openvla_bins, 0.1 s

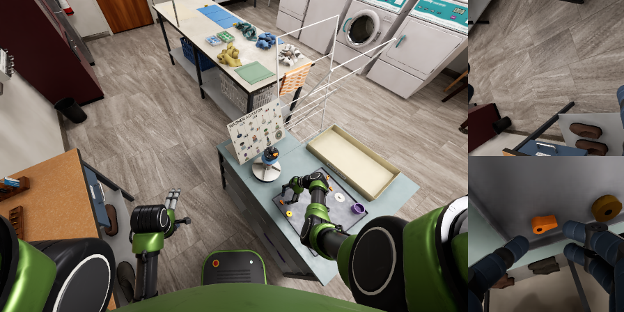R 298 242 1027, -35 74 57, 39 67 -63, 30, tips 0 -24 146, 12 23 147, -12 23 147. L -233 214 721, -1 -12 99, 1 99 12, 126, tips 0 75 145, 12 -74 147, -12 -74 147. Base. Camera 1050, 0 -54 -84

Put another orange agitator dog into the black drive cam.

124 132 129 135 137 122 61 128 128 128 128 128 128 128 128 128 128 128 128 128 128 128 255 128 128 128 128 128 128 128 128 128 128 128 128
